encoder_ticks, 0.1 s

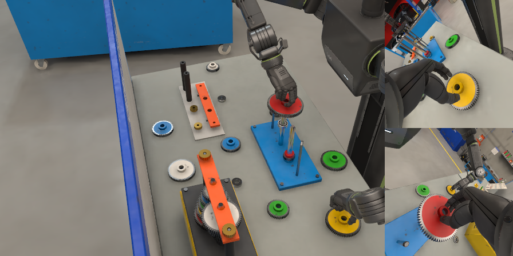R joints 111 20 -102 113 125 -45 -31, 340 87 211, 0 0 -100, -35 94 0, 19, tips 14 24 104, 18 58 106, 5 53 105, -9 36 47, -18 35 43. L joints 82 105 -104 111 123 -70 -98, 277 415 49, 0 0 -100, 1 100 0, 43, tips 12 -11 105, 20 -67 105, 5 -68 105, -8 -33 55, -18 -33 50. Torso joints 713. Base. Camera 756 980 1047, -10 -71 -70, -97 21 -8
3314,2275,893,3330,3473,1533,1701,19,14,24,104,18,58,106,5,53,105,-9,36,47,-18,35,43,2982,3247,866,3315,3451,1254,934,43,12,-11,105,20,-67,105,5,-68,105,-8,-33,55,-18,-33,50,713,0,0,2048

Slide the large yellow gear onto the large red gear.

3316,2276,895,3330,3476,1531,1701,4,17,53,90,17,38,99,5,41,100,-9,35,47,-18,35,43,2982,3248,865,3316,3451,1255,934,43,12,-11,105,19,-67,105,6,-67,105,-8,-33,55,-17,-33,49,713,0,0,2048
